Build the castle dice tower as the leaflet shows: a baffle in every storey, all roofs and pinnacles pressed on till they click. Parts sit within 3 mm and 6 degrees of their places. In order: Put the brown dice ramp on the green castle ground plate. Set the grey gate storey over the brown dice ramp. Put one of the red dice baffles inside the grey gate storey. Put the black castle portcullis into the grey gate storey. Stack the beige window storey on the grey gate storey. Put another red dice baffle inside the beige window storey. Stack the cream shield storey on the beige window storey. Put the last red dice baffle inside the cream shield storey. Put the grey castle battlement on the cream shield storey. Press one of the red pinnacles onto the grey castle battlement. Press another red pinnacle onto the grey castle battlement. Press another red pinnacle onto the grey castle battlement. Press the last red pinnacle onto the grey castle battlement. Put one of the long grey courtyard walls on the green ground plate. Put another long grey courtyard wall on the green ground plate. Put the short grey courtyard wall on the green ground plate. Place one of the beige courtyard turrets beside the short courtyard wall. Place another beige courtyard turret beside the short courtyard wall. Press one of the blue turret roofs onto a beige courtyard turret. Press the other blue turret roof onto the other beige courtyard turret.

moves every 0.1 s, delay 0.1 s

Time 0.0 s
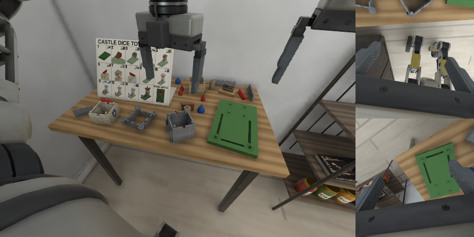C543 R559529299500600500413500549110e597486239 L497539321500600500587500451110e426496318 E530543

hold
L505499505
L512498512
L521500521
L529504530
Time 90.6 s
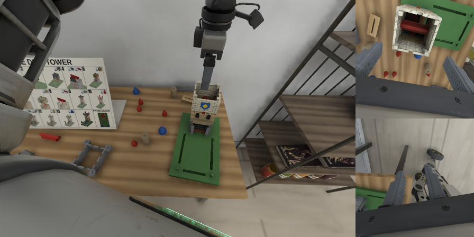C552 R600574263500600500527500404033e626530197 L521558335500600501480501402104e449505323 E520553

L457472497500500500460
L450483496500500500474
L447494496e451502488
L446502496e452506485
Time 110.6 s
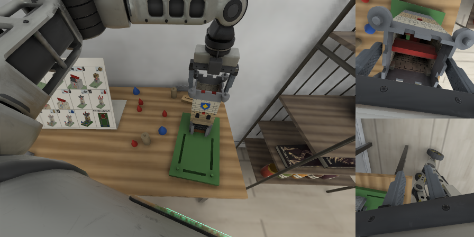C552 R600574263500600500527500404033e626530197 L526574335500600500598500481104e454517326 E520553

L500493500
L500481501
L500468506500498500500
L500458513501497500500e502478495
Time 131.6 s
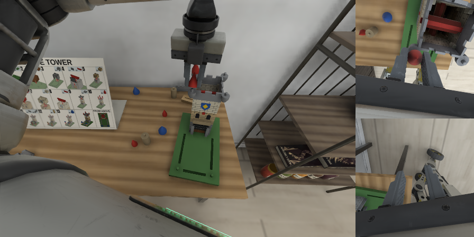C552 R600574263500600500527500404033e626530197 L512561326500600500598500480023e440511324 E520553

hold
L500495501506500498500
L500490502513500497500
L500490500516500497500
L500493498516500497500
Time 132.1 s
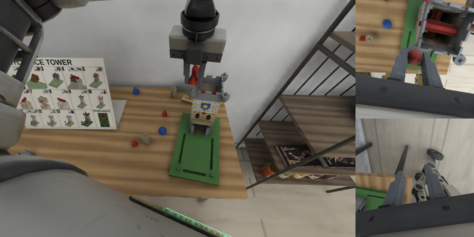C552 R600574263500600500527500404033e626530197 L512559327503599513598500480023e438510323 E520553

L500500498516499497500e495490497
L499505499516499497500
L500509501516500497500
L501509502514500497500
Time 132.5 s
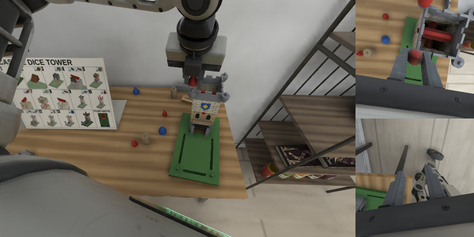C552 R600574263500600500527500404033e626530197 L511559326507593536598500481023e437506322 E520553

L501506501508500498500
L500502500
hold
hold
hold
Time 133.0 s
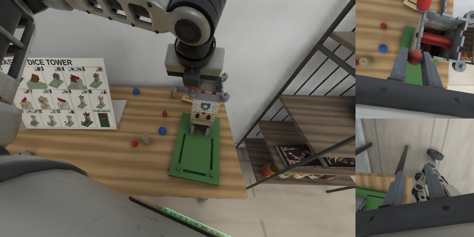C552 R600574263500600500527500404033e626530197 L512561327509589545598500481023e438506322 E520553

L500500499499499500500
L500501498
L500502499499500501500
L500502500
L500504500
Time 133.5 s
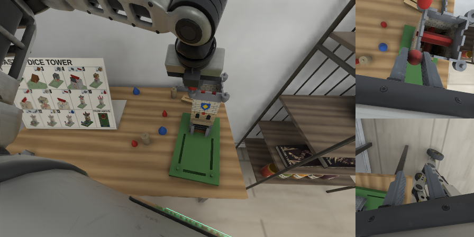C552 R600574263500600500527500404033e626530197 L512562326508589544598500482023e438506322 E520553

L500507500
L500508500
L500508499
hold
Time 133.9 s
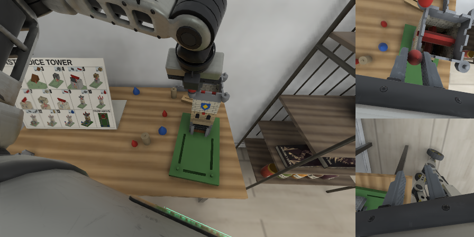C552 R600574263500600500527500404033e626530197 L512564326508589544598500482023e439507323 E520553

L500502500
hold
hold
L500505501
L501508502
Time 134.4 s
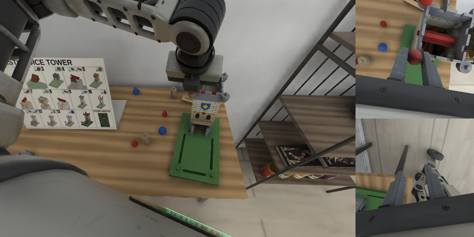C552 R600574263500600500527500404033e626530197 L512565326508589545598500482023e439508323 E520553

L501510502
L501512503
hold
L501511502
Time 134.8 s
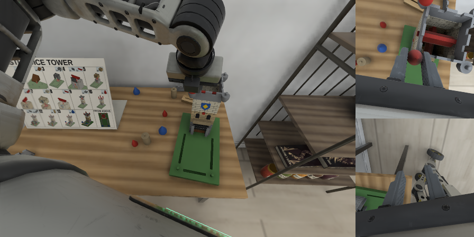C552 R600574264500600500527500404033e626530197 L512566327509588546598500482023e439509324 E520553

L500507501
L499502500
L499499499
L499497499
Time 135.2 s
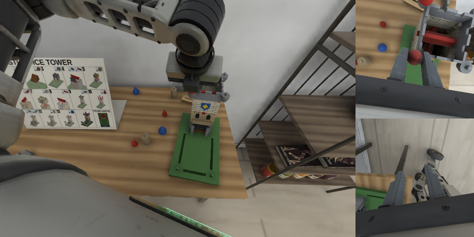C552 R600574263500600500527500404033e626530197 L512565326508589545598500482023e438508323 E520553

hold
hold
hold
L500501499
L500502499500499500515
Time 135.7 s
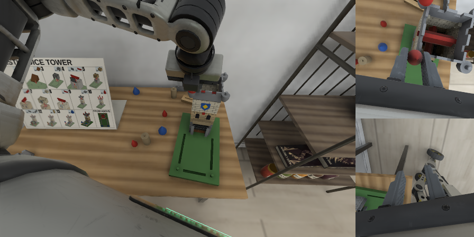C552 R600574263500600500527500404033e626530197 L512565326508589544598500482023e438508323 E520553

hold
hold
hold
L500498501
L500488500e498491497
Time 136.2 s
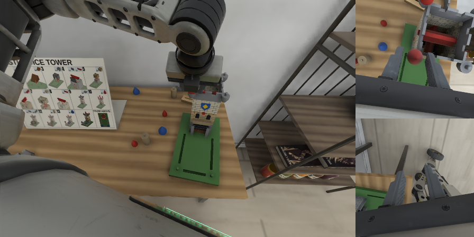C552 R600574263500600500527500404033e626530197 L512565326508589544598500483038e439508323 E520553

L498476500499501500500e494486495
L491465498496501501500e486485493
L481463496494502501505e477486490
L468485493493502501500e465501491
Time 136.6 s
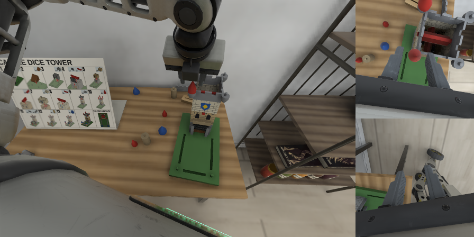C552 R600574263500600500527500404033e626530197 L510556326508590542598500482038e436504321 E520553

L458512492492502502500e457514491
L457531492492503502500
L460539492492503502500
L463542492492502502500
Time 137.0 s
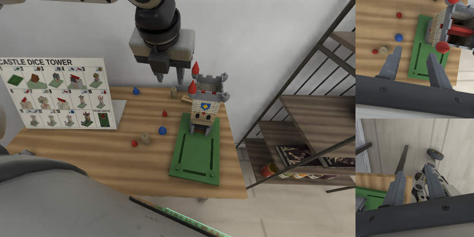C552 R600574263500600500527500404033e626530197 L494557323508595531598500478043e419507317 E520553

L465543492492502503500
L466543493492502503500
L467544493492502502500
L468545493492503502500
